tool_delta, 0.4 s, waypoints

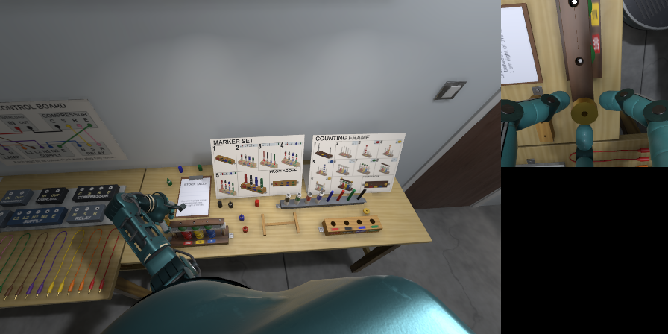R -317 772 341, 0 100 -1, -51 -1 -86, 36, tips 0 -26 153, 23 13 152, -23 13 153. Base. Head -35 52. Camera 1726, 0 79 62, 100 0 0

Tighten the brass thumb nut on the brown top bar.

R501500501500500395498t500502500i499499501m502499500 B500500500 E500500
